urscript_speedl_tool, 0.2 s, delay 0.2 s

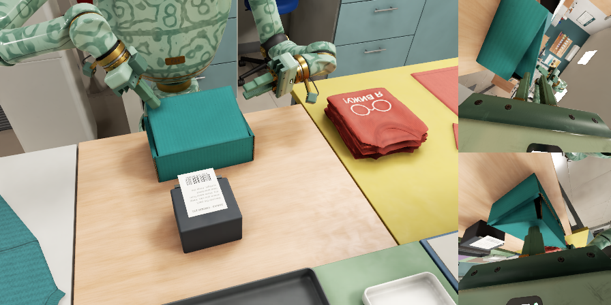R -180 515 722, 51 86 -2, 4 0 100, 0. L 40 529 785, -89 16 -43, 1 -93 -36, 20. Base. Camera 656, -1 68 73, 100 2 0

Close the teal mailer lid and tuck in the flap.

speedl(in_tool([0.040, 0.013, 0.064, 0.00, 0.00, 0.00]), a=5) # right
rq_move(255) # right
speedl(in_tool([0.000, 0.000, 0.000, 0.00, 0.00, 0.00]), a=5) # left
rq_move(209) # left
set_base([0.000, 0.000, 0.00])
